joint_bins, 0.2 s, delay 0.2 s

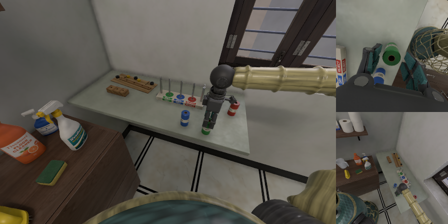R joints 132 71 52 135 -79 -84 2, 511 -317 993, 0 -1 -100, -83 55 0, 60. Torso joints 610. Base. Head -13 44. Camera 130 -20 1463, 70 -17 -69, -23 -97 0

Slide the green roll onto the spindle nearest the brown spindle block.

127 128 127 128 127 129 128 137 128 128 128 128 128 128
